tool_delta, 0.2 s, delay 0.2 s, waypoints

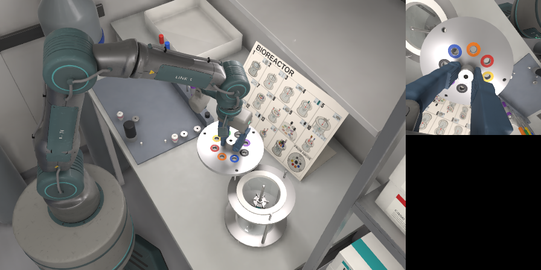R 69 963 706, -1 100 0, -84 -1 54, 27. Base. Camera 1223, 0 80 60, 100 0 0

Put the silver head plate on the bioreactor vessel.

R538404495502500507490 B500500500
